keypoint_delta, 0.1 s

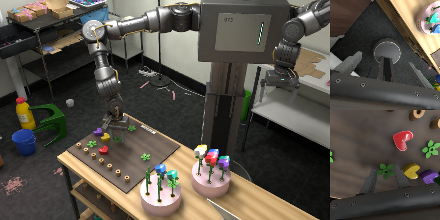R -213 990 1100, 0 100 0, -99 0 15, 42. L 441 723 1035, 0 100 0, -100 0 7, 110. Camera 1043, 0 60 80, 100 0 0

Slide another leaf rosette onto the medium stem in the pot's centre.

R519451472495500501503500498 L501500500499500500499500500
